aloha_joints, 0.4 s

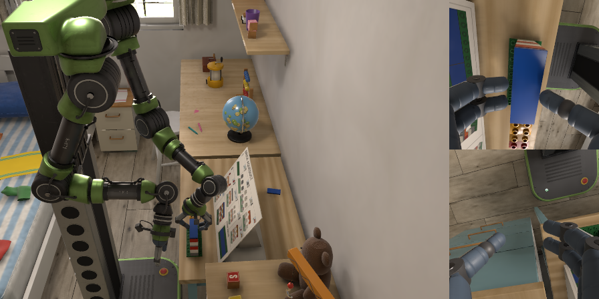R joints 0 -35 121 -40 -97 -86, 200 -293 205, -12 0 -99, 13 99 -2, 45, tips 0 -31 145, 12 31 147, -12 30 146. L joints -46 15 59 29 -104 45, 319 -107 116, -3 0 -100, -100 1 3, 32, tips 0 25 129, 12 -25 131, -12 -25 131. Torso joints 816. Base. Camera 320 -1161 1305, 8 79 -61, 100 -9 2
[-0.801, 0.268, 1.029, 0.514, -1.822, 0.781, 0.26, 0.000, 0.025, 0.129, 0.012, -0.025, 0.131, -0.012, -0.025, 0.131, 0.008, -0.606, 2.104, -0.700, -1.692, -1.507, 0.35, 0.000, -0.031, 0.145, 0.012, 0.031, 0.147, -0.012, 0.030, 0.146, 0.816, 0.000, 0.000, 0.000]

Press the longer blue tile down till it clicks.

[-0.806, 0.253, 1.079, 0.513, -1.846, 0.804, 0.24, 0.000, 0.023, 0.129, 0.012, -0.021, 0.131, -0.012, -0.021, 0.131, 0.007, -0.606, 2.104, -0.700, -1.692, -1.506, 0.35, 0.000, -0.031, 0.146, 0.012, 0.030, 0.147, -0.012, 0.031, 0.146, 0.816, 0.000, 0.000, 0.000]
